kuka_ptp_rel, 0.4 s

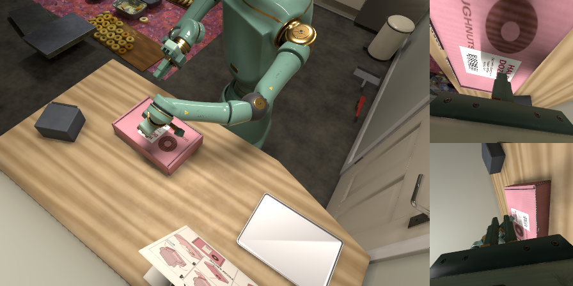R joints 56 3 -52 117 31 -108 -15, 563 39 181, 87 28 -41, -39 -13 -91, 12. L joints 86 26 -60 59 115 -100 -14, 675 171 87, 13 -41 -90, 95 31 0, 0. Torso joints 239. Base. Camera 829 705 873, -35 -39 -85, -83 55 8

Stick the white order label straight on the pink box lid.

R: PTP_REL {A1 -0.01, A2 0.03, A3 -0.05, A4 -0.07, A5 -0.05, A6 0.10, A7 0.00}
L: PTP_REL {A1 -1.27, A2 4.05, A3 -2.44, A4 9.63, A5 0.36, A6 2.41, A7 4.73}
